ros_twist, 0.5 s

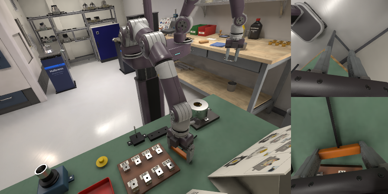R 563 -232 865, 1 0 -100, 97 24 1, 89. L 296 388 1061, -1 0 -100, 78 62 -1, 40. Base. Camera 874 -486 1420, -78 32 -54, 45 89 -12

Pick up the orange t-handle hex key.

right_twist: {linear: {x: 0.022, y: 0.049, z: 0.120}, angular: {x: -0.14, y: -0.38, z: 0.59}}
right_gripper: {position: 0.070}
left_twist: {linear: {x: 0.000, y: 0.000, z: 0.000}, angular: {x: 0.00, y: 0.00, z: 0.00}}
left_gripper: {position: 0.040}
cmd_vel: {linear: {x: 0.000, y: 0.000}, angular: {z: 0.000}}
